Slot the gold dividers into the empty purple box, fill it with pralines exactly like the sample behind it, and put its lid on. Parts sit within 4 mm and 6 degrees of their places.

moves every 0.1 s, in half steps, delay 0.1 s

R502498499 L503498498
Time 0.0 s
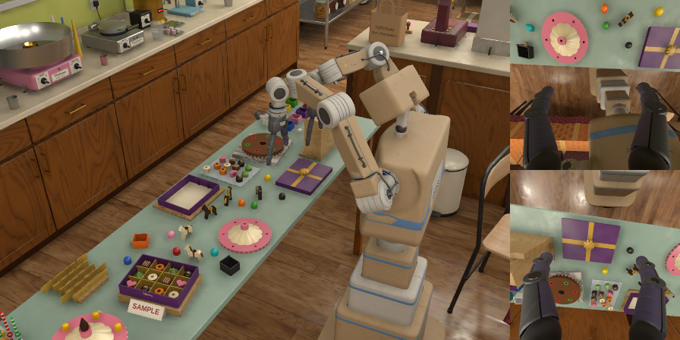C532 R549764734500600500457500410126t500426646i500574647e604691749 L510745668500600500544500590126t500575646i500426647e554687629

R502494499 L503496498
R503486498e490498504 L503488498e498490501
R503476498e488490508 L503476498e498480501
R503464498e486478509 L503464498e498468504
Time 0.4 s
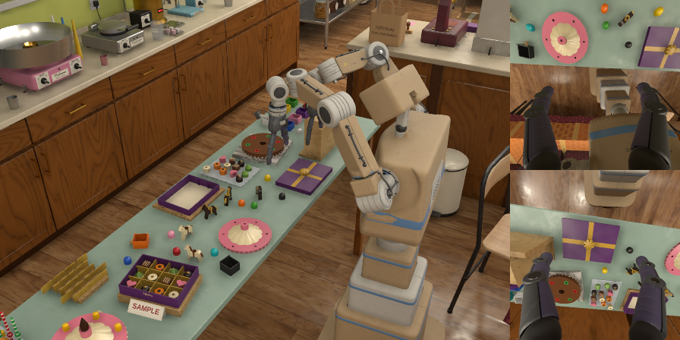C532 R549763734500600500457500410126t500426646i500574647e604690749 L510743668500600500543500590126t500575646i500426647e555686629

R502456499e488470503 L503456498e499462506
R502448499e487466499 L503446498501500502500e502456503
R503440498e490462495 L505438497e507452500
R503444498e491462496 L506440498e504454500
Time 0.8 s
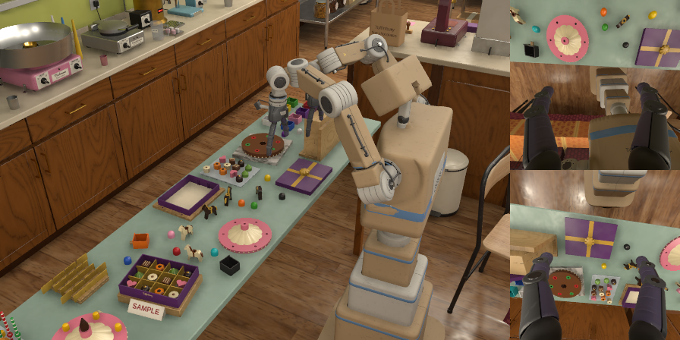C532 R549753734500600500457500410126t500426646i500574647e602684750 L510734668499600500543500590126t500575646i500426647e555677629

R503448498e491462496 L505442497e503454501
R502454499e493462497 L503448498500500500500e501456502
R502452499e495458496 L503448498e501456502
R502448499e497454495 L505444497e501454502
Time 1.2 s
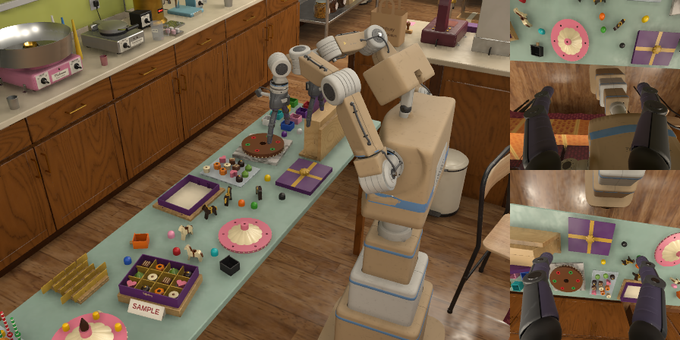C532 R549742734500600500457500410126t500426646i500574647e601675750 L511722668499600501544500590126t500575646i500426647e557667628

R503450498e497456495 L505446497500500500500e501454502
R503452498e498456497 L503448498e501456502
R503450498e497454495 L503446498498500501500e502456503
R503452498e498454497 L503448498e500456504
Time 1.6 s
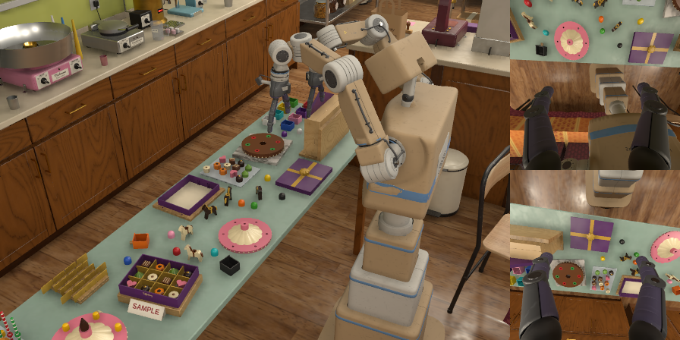C532 R549732734500600500457500410126t500426646i500574647e601666749 L511712668498600502544499590126t500575646i500426647e557657627

R503450498e498456497 L503448498e499456503
R502452499e496458498 L503452498e498458504
R502452499e498456497 L503448498e499456503
R503452498e498456497 L503448498500500500500e499456503
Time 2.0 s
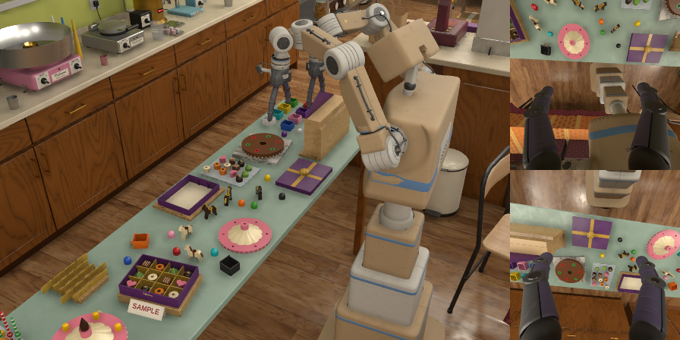C532 R548722734500600500457500410126t500426646i500574647e601656749 L512701667498600501544500590126t500575646i500426647e558646627

R503452498e496456498 L503450498e498458504
R503456498e496458500 L503456498e494458506
R502468499e495466503 L503468498e491464501
R502480499e495480503 L503478498e494478502
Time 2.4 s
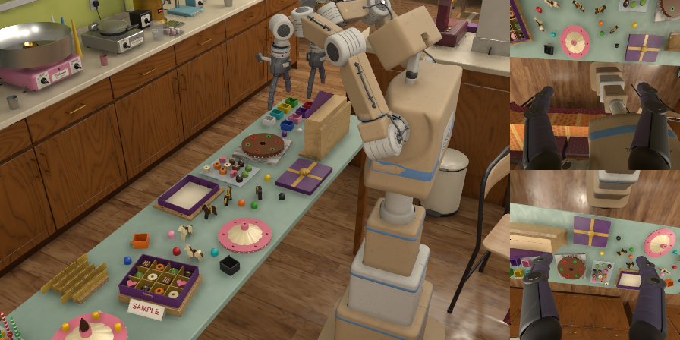C532 R549714734500600500457500410126t500426646i500574647e601646749 L512692667498600501543500590126t500575646i500426647e558636627

Le496492505
hold
R504496500
hold
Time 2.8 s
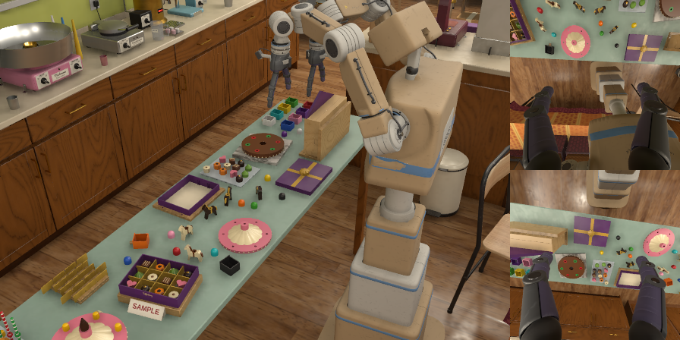C532 R548712734500600500457500410126t500426646i500574647e600643750 L512690668498600501544500590126t500575646i500426647e557633627

hold
R503496498
B499503496
B498507490
B497513482
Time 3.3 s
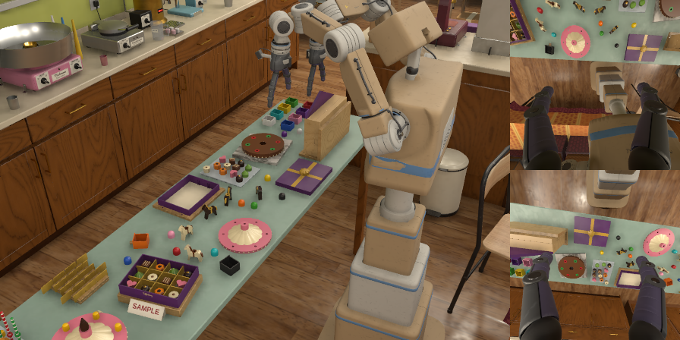C532 R549712734500600500456500410126t500426646i500574647e601643750 L512690668498600501544500590126t500575646i500426647e557633627

B495519474
L500498493 B494524466
B493529459
B492535452
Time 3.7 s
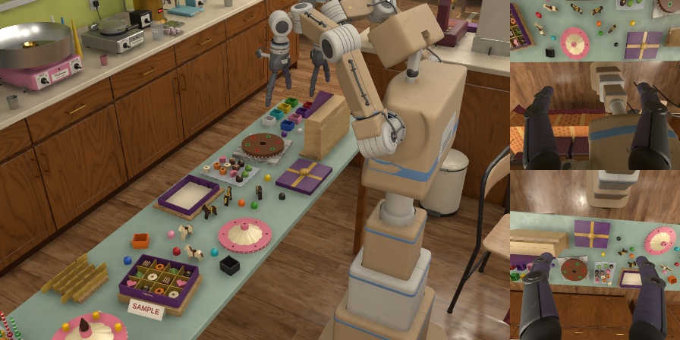C532 R553712732500600500450500413126t500426646i500574647e606643744 L511690668498600501550500587126t500575646i500426647e553633624

B491539446
B490543441
B490547434
B489552428
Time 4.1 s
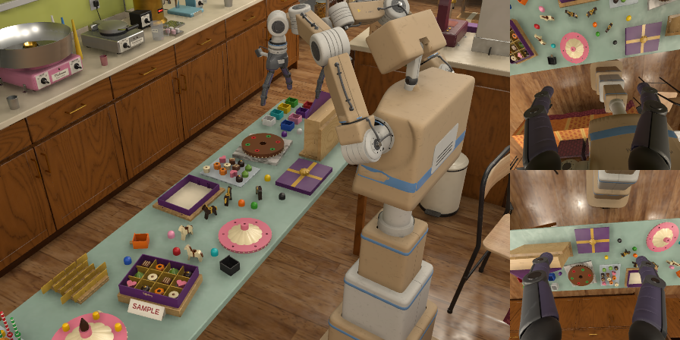C532 R560712726500600500438500422126t500426646i500574647e614643729 L509690669498600502562500578126t500575646i500426647e545633619

B489554426
B488557422
B488559418
B488562415
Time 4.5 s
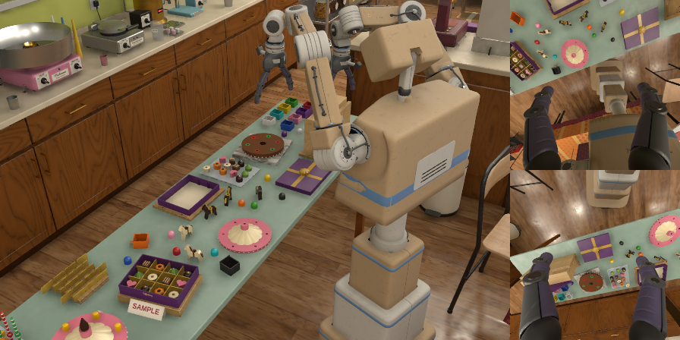C532 R569712715500600500422500437126t500426646i500574647e623643707 L507690670498600502578500563126t500575646i500426647e531633614

B488563414
B487563412
B487563413
B488564411
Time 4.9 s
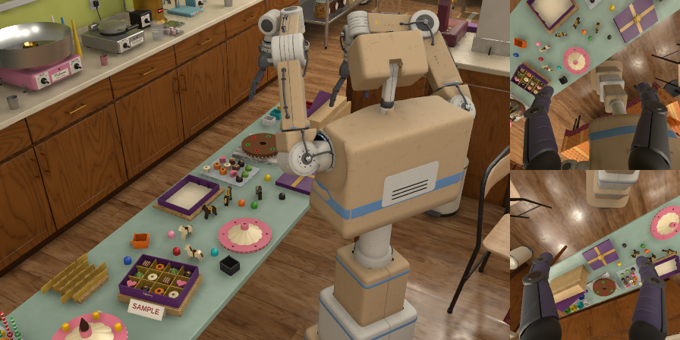C532 R576712701500600500409500458126t500426646i500574647e626643680 L505690672499600502591500542126t500575646i500426647e515633613

B488563413
B488563414
B488560418
B488557421
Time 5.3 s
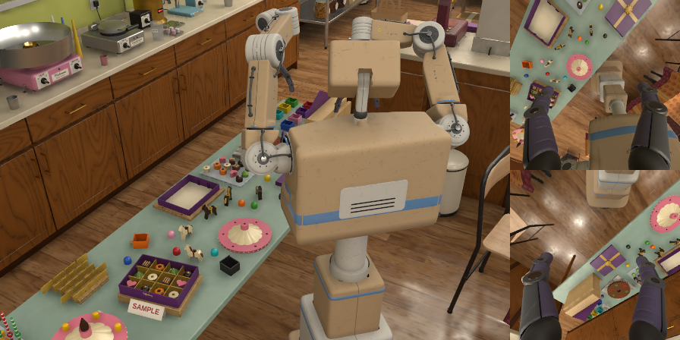C532 R580712685500600500402500482126t500426646i500574647e623643652 L504690676499600502598500518126t500575646i500426647e498633615

B489554425
B489552428
B490548433
B490545438
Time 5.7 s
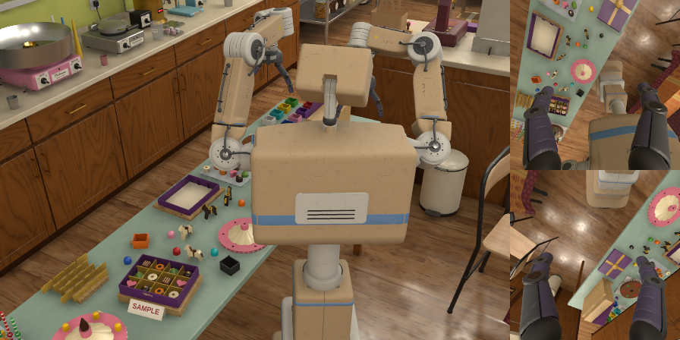C532 R579712671500600500400500504126t500426646i500574647e615643630 L503690678500600503600500496126t500575646i500426647e485633620

B491539446
B492536451
B493530458
B494525465
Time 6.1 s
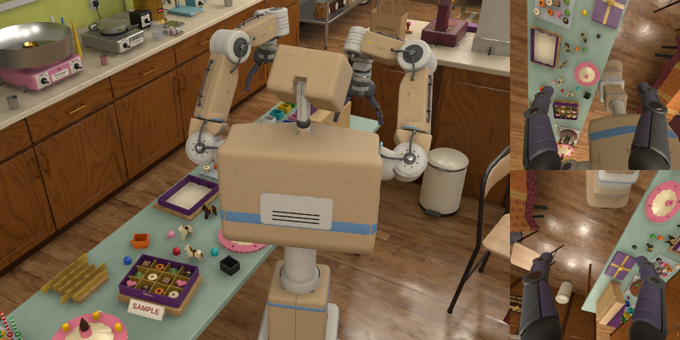C532 R576712661500600500402500520126t500426646i500574647e605643614 L503690680501600503598500480126t500575646i500426647e475633626

B495519473
B497514481
B498508488
hold
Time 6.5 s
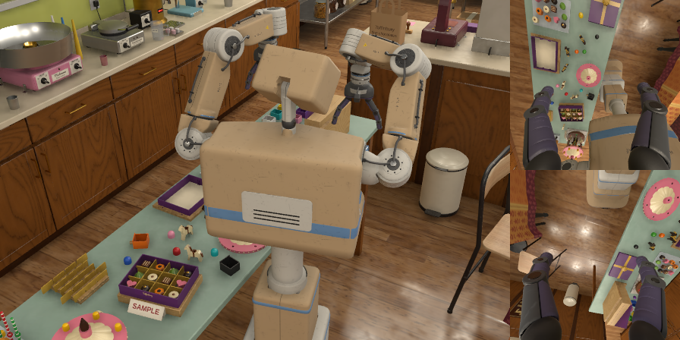C532 R575712656500600500404500528126t500426646i500574647e599643607 L503690681501600503596500471126t500575646i500426647e471633630

hold
hold
hold
hold
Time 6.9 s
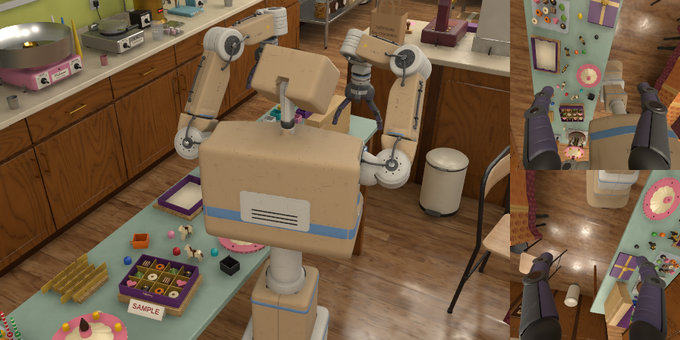C532 R575712655500600500404500529126t500426646i500574647e599643606 L504690681501600503596500470126t500575646i500426647e471633630

L480522494500490500500t500498500i500503500
L461550491500478500500t500488500i500512500e429500538
L443576489500466500500t500488500i500512500e396508557
L431592489500460500500t500489500i500511500e386524563
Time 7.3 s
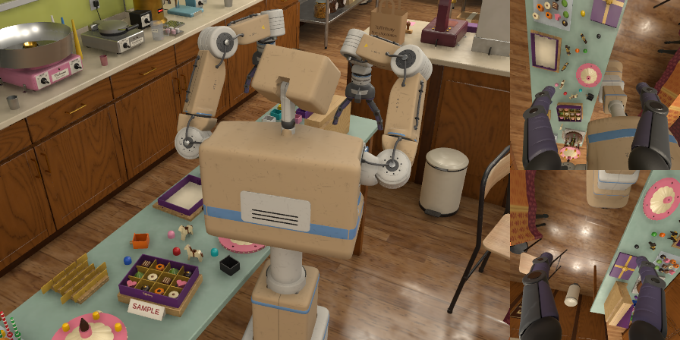C532 R575712655500600500404500529126t500426646i500574647e599643606 L500695681500600503597500478124t500571646i500431647e463633634

L426598488500458500500t500493500i500511500
L425604486500454500500t500495500i500511500
L427602485498454501500t500495500i500511500
L428602484499454503500t500494500i500511500
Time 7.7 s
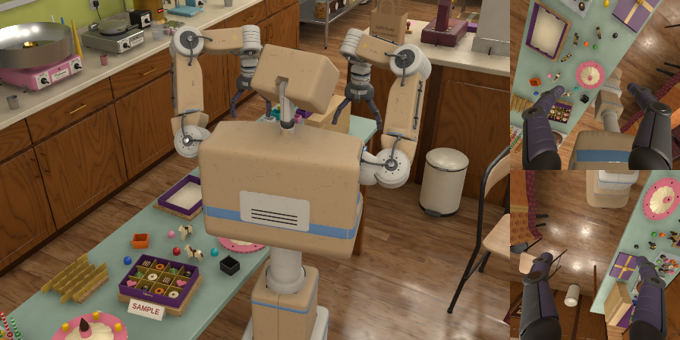C532 R575712655500600500404500529126t500426646i500574647e599643606 L488713679500600502600500504099t500559647i500444647e440640646

L428602484499454503500t500493500i500511500
L427604485498454501500t500492500i500511500
L425602483498454501500t500492500i500512500
L424598482501456502500t500492500i500512500
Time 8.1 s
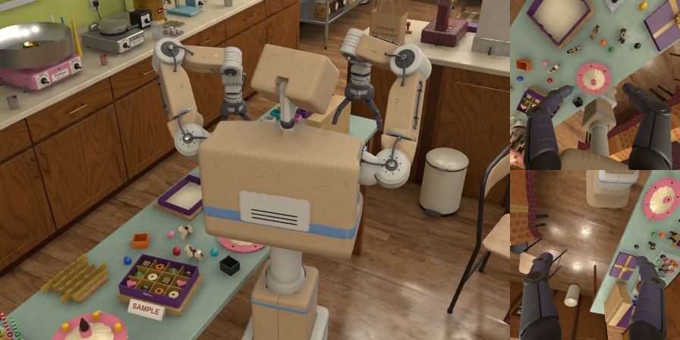C532 R575712655500600500404500529126t500426646i500574647e599643606 L470738677498600501592501540075t500550646i500458647e424652653

L422594478501456502500t500492500i500512500
L420592475500456500500t500492500i500512500
L417590470498454501500t500489500i500513500
L416586468498454501500t500488500i500513500
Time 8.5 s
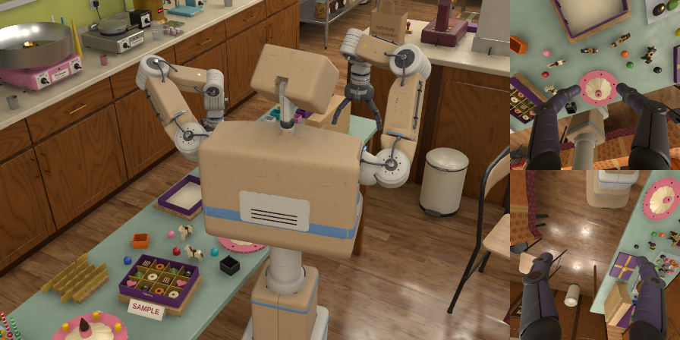C532 R575712655500600500404500529126t500426646i500574647e599643606 L454759673498600500574502567052t500540646i500472647e410667655

L414584465499454503500t500487500i500512500e426584469
L412580461501456502500t500487499i500506499e425590453
L409576458501456502500t500487499i500504499e427582437
L407574455500454500500t500495499i500503499e430578424
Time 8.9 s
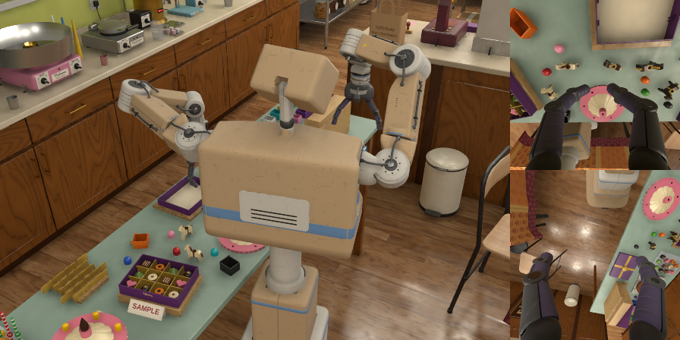C532 R575712655500600500404500529126t500426646i500574647e599643606 L436777667498600498549503587023t500525646i500485647e395683648

L404566450498454501500t500496498i500511496e439564411
L400558443498454501500t500496500i500501500e446550399
L400546436501454502500t500497501e452534391
Re498498504 L398534430501454502500t500498501e463516386
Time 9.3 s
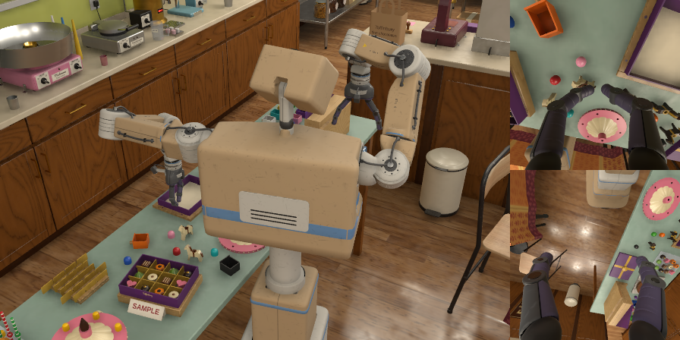C532 R575712655500600500404500529126t500426646i500574647e599643606 L416791657499600496518504598008t500517645i500492645e381697629

L398518425501456502500t500499500i500502500
L399508420498456501500t500492496i500513494
L404502416500456500500t500497499i500504499
L408500411500456500500t500500501i500495502
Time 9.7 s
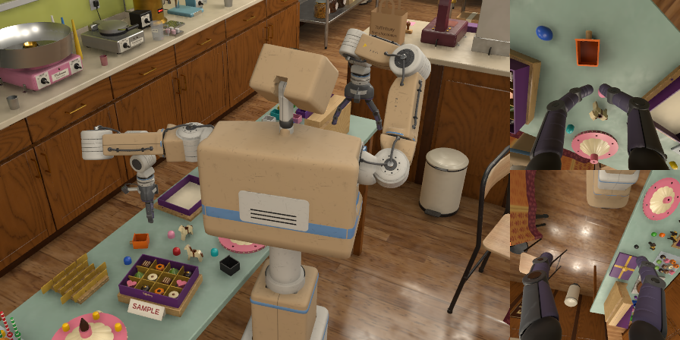C532 R575712655500600500404500529126t500426646i500574647e599643606 L394797642500600496485504599005t500513645i500492645e375700604

L409498406500454500500e511498398
L413496404498454501500i500494502e516496409
L419498402498456501500e521496421
L421498398498454501500e523490431
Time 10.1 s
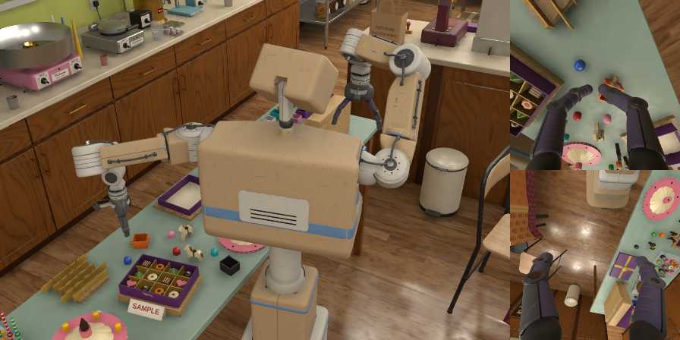C532 R575712655500600500404500529126t500426646i500574647e599643606 L375797624502600495455505589008t500513646i500488647e377699582

L424496395500454500500e524490440
L426496395500456500500e518496453
L429498396500456500500e516500466
L434504400498458501500e509508480
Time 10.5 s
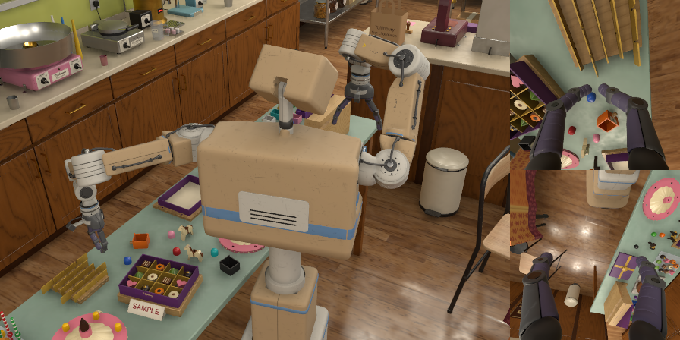C532 R575712655500600500404500529126t500426646i500574647e599643606 L358797603504600496428506570009t500513646i500488647e381697569

L452518428498472501500e502516499
L472532456499486503500
L489526483
hold
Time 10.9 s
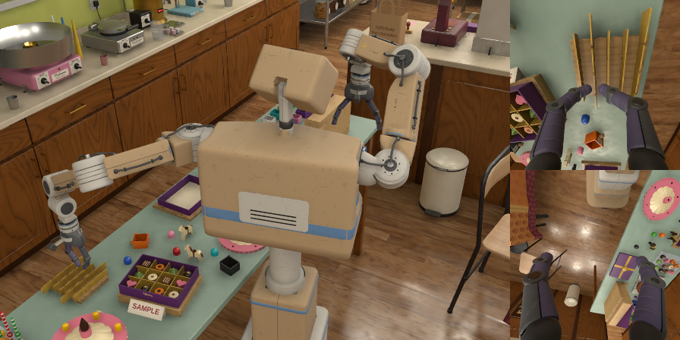C532 R575712655500600500404500529126t500426646i500574647e599643606 L348801587506600497415506553009t500513646i500488647e382700567

L502498499500500500500
hold
hold
hold
